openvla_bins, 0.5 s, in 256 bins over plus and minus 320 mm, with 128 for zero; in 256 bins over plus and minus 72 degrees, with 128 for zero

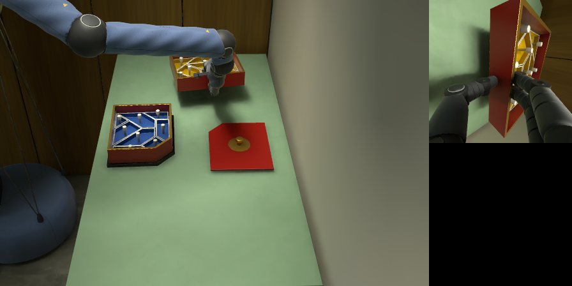R -15 -242 1953, -16 9 98, -13 -99 7, 8, tips 0 -17 174, 15 14 179, -15 13 179. Base. Camera 1955, 2 -78 -62

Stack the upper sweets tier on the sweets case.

128 120 122 128 128 128 0 128 128 128 128 128 128 128 128 128 128 128 128
